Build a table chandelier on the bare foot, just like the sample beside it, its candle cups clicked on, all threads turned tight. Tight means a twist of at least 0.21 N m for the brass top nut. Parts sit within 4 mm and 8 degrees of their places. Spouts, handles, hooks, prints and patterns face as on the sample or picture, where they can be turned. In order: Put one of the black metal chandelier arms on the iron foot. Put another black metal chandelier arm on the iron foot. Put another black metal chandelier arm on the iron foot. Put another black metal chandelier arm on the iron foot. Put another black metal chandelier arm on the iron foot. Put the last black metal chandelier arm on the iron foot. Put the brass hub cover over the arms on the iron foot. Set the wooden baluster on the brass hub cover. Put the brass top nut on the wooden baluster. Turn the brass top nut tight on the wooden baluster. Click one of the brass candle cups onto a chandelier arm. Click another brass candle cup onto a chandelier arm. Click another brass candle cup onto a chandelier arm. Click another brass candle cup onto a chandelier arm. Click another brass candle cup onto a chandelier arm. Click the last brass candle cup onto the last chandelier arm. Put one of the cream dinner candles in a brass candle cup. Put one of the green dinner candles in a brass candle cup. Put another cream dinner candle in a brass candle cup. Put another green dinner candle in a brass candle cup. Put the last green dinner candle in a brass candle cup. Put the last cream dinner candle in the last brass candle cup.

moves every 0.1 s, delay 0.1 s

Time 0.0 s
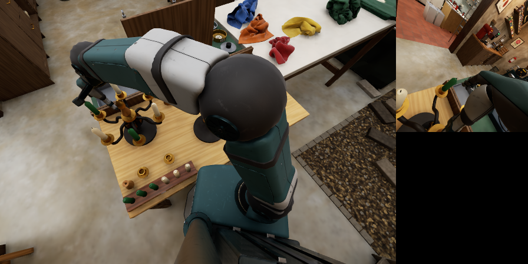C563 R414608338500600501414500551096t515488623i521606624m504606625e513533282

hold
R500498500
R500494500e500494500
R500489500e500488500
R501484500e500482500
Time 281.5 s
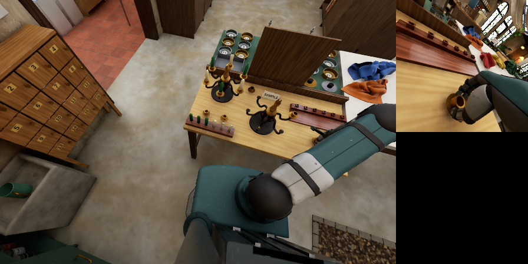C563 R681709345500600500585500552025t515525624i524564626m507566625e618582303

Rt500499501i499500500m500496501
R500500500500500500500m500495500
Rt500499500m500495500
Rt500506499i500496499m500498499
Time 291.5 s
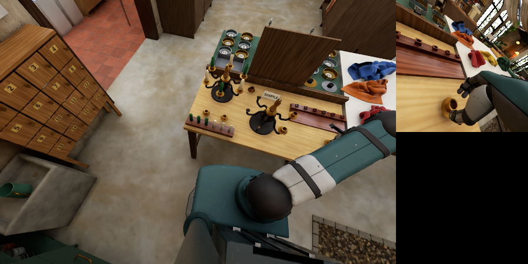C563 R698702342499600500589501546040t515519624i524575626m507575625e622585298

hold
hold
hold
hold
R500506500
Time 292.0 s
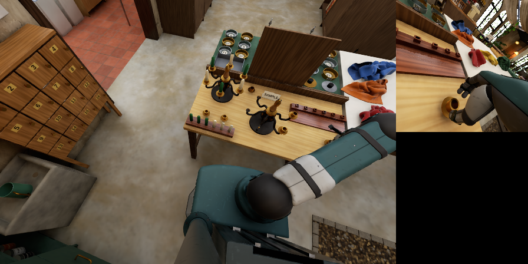C563 R699703342500600500589500546040t515519624i524575626m507575625e622585298

R500512500
R500514500
R500513500
R500508499
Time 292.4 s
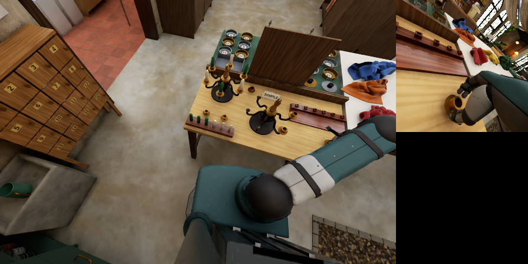C563 R699709342500600500589500546040t515519624i524575626m507575625e623590299

hold
hold
hold
Rt500505500i500494499m500495500
hold
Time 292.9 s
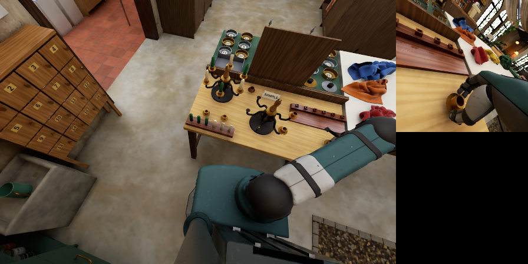C563 R699709342500600500589500546038t515520624i524573626m507573625e623590299

Rt500505500i500494500
Rt500504500i500496500m500495500
Rt500504500i500496500
Rt500504500i500495500m500495500
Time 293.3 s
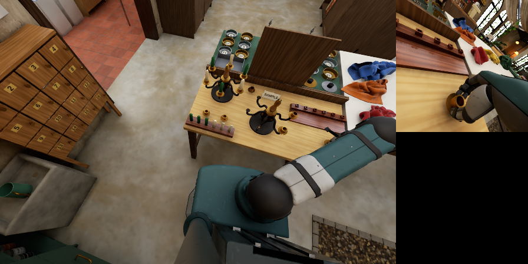C563 R699709342500600500589500546026t515526624i524567625m507567625e623590299

Rt500501500m500495500
Rt500499500i500501500m500495500
Rt500502500i499499500m499500500
Rt501511498i499496499m499498499
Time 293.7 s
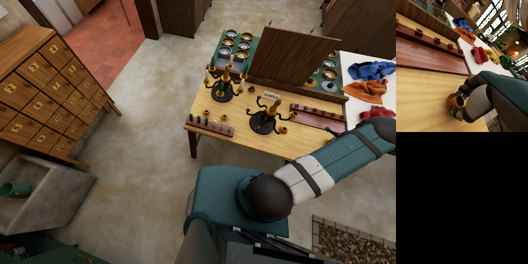C563 R699709342500600500589500546025t515525625i524565626m507563625e623590299

Rt501517496i499492498m500496498
Rt501513496i499493498
Rt501514496i499492498m500494498
hold
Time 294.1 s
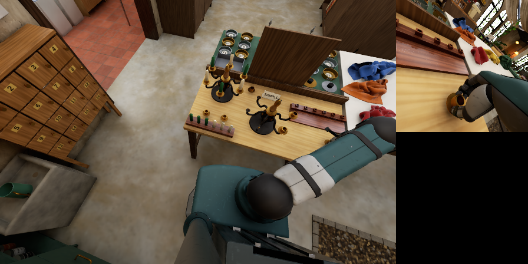C563 R699709342500600500589500546021t515528624i524565626m507564625e623590299

Rm499494497
Rt501514496
Ri498491497
R500497501t501515496m500494498
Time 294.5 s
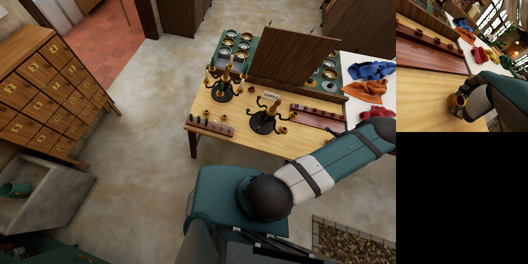C563 R699709342500600500589500546021t515528624i524565626m506563625e623590299

R499491501
R495483504500499500500t501516496
R487476510500497501500t501516495m500493497
R478473518499495501500t501517495
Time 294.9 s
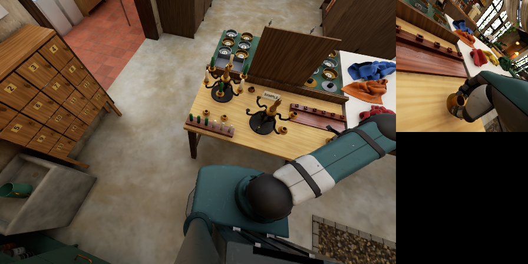C563 R697704343500600500589500547021t515528624i524564625m506564625e622587299

R469475525500494501500t502517495i499490497
R463479530500493501500t502518494m500492497
R460482532500492501500t502519494
R460483533500491501500
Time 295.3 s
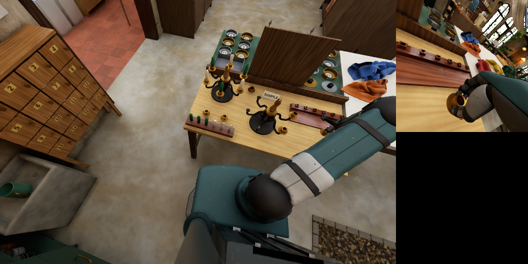C563 R681693356499600500583501556020t515529624i524564625m506563625e613572305

R459484533499491501500
R459484533499491501500
R459484533500491501500
R460483533500491501500
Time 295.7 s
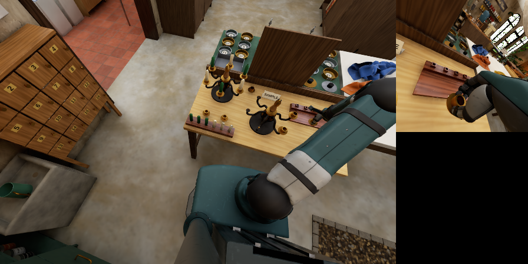C563 R665687368499600499575502566020t515529624i524564625m506564625e606566309

R459483534500491501500
R459484533500491501500
R459484533500491501500
R459483533500491501500
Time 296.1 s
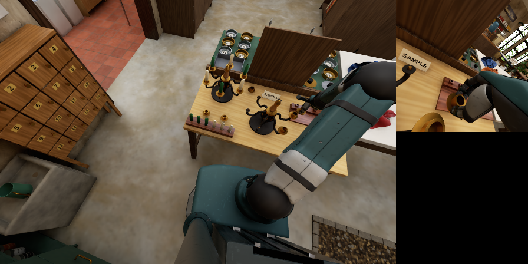C563 R646678383498600498564503577020t515529624i524564625m506564625e594559315

R459484533500491501500
R461485531500491500500
R465487528499492500500
R473489522500494501500
